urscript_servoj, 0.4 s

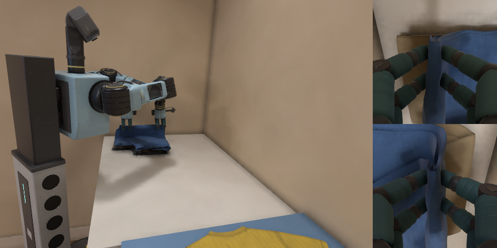R joints 97 -1 -103 92 85 -64 40, 401 149 107, 17 24 -95, 54 79 30, 4, tips 19 -12 129, 19 9 128, -19 9 128, -19 -11 129. L joints 98 7 -109 73 -95 79 -60, 565 34 109, 26 18 -95, -56 -77 -30, 7, tips 18 12 129, 19 -11 129, -19 -11 129, -19 10 129. Torso joints 648. Base. Camera -380 -898 492, 76 59 -26, 63 -78 7
servoj([1.6901, -0.0193, -1.7892, 1.6125, 1.4783, -1.1101, 0.7040]) # right
rq_move(246) # right
set_thumb([0.019, -0.012, 0.129]) # right
set_index([0.019, 0.009, 0.128]) # right
set_middle([-0.019, 0.009, 0.128]) # right
set_ring([-0.019, -0.011, 0.129]) # right
servoj([1.7187, 0.1247, -1.8991, 1.2692, -1.6591, 1.3788, -1.0496]) # left
rq_move(239) # left
set_thumb([0.018, 0.012, 0.129]) # left
set_index([0.019, -0.011, 0.129]) # left
set_middle([-0.019, -0.011, 0.129]) # left
set_ring([-0.019, 0.010, 0.129]) # left
set_torso([0.648])
set_base([0.000, 0.000, 0.0000])

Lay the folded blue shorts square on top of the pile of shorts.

servoj([1.6401, -0.0945, -1.8226, 1.4856, 1.4547, -1.0635, 0.6658]) # right
rq_move(255) # right
set_thumb([0.019, 0.004, 0.121]) # right
set_index([0.019, -0.013, 0.115]) # right
set_middle([-0.019, -0.014, 0.115]) # right
set_ring([-0.019, 0.014, 0.115]) # right
servoj([1.6812, 0.1513, -1.9294, 1.2431, -1.6918, 1.3297, -1.0902]) # left
rq_move(255) # left
set_thumb([0.019, 0.005, 0.127]) # left
set_index([0.019, -0.002, 0.125]) # left
set_middle([-0.019, -0.003, 0.125]) # left
set_ring([-0.019, 0.002, 0.125]) # left
set_torso([0.646])
set_base([0.000, 0.000, 0.0004])
